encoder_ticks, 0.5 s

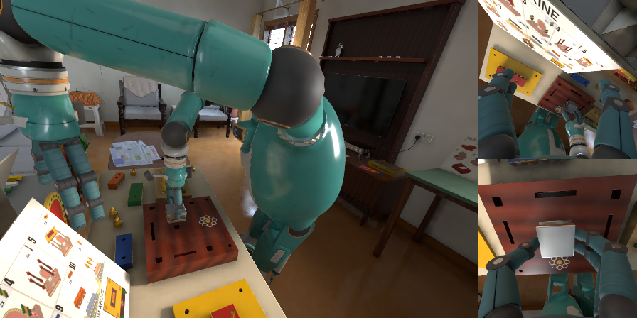R joints 111 -4 -91 62 -78 73 -24, 360 219 118, -1 0 -100, 35 -94 0, 51, tips 0 -35 145, 12 32 146, -12 32 146. L joints 103 92 -81 77 -75 99 -29, 463 503 336, -1 0 -100, 79 -61 0, 126, tips 0 75 145, 12 -74 147, -12 -74 147. Torso joints 471. Base. Camera 241 795 539, -9 -92 -38, -99 5 12
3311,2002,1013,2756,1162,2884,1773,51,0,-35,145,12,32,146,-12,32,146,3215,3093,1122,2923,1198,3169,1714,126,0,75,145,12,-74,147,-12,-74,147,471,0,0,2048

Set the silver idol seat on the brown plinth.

3299,1992,1004,2745,1155,2875,1769,36,0,-20,141,12,19,143,-12,19,144,3215,3093,1122,2923,1199,3169,1714,126,0,75,145,12,-74,147,-12,-74,147,471,0,0,2048
